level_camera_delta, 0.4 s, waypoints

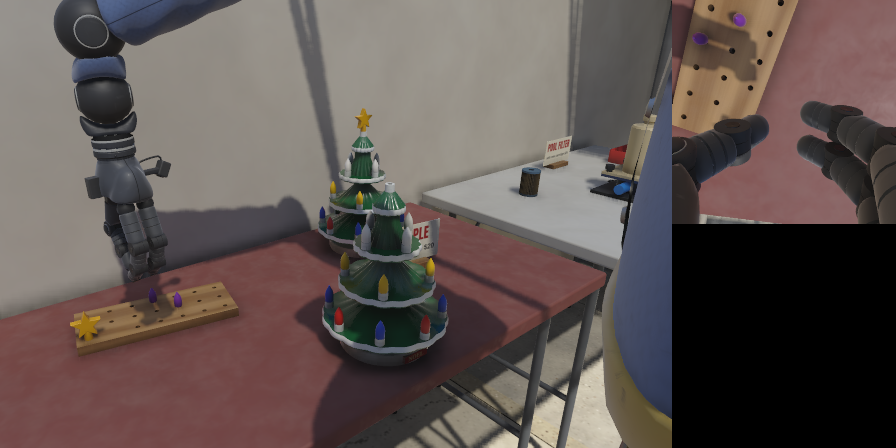R -325 366 752, 4 100 -2, 72 -4 -69, 23, tips 0 -24 176, 15 22 178, -15 22 178. Base. Camera 1268, 0 37 93, 100 0 0

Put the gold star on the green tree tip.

R400559497502537504501t500500500i500499500m500500500 B500500500
